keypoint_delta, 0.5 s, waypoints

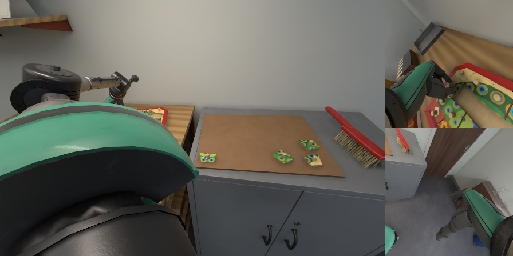R 397 154 -206, 0 100 -1, 87 0 50, 96, tips 15 -12 123, 21 106 124, 4 106 125, -13 107 122, -28 104 102. L -395 420 697, -1 100 2, 91 2 -42, 1, tips 15 -34 125, 16 -56 126, 6 -44 67, -10 -41 59, -21 -40 54. Base. Head 60 35. Camera 1358, -4 60 80, 100 7 0

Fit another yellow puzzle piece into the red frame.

R500500500t500500500i500500500r500500500 L500502499505500499497500503t500500500i500498500m500500500r500500500l500500500 B500500500 E500500
